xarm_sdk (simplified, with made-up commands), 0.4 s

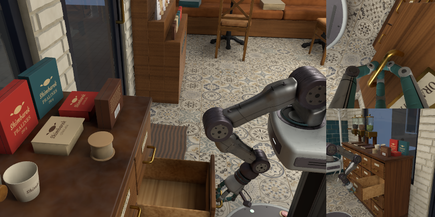R 279 32 556, 52 7 -85, 85 0 52, 3, tips 0 -11 121, 6 4 121, -6 3 121. Camera 393 820 1447, 11 -84 -53, -99 -13 0
arm.set_servo_cartesian([279.1, 32.1, 555.6, 148.5, -3.6, 92.3])
arm.set_gripper_position(22)
arm.move_thumb(0.0, -10.7, 121.3)
arm.move_index(6.1, 3.5, 121.3)
arm.move_middle(-6.0, 3.5, 120.9)

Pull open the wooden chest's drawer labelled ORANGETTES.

arm.set_servo_cartesian([268.5, 32.3, 584.4, 153.8, -3.6, 92.0])
arm.set_gripper_position(179)
arm.move_thumb(0.0, -19.4, 123.3)
arm.move_index(17.1, 9.7, 123.5)
arm.move_middle(-16.6, 9.1, 122.8)
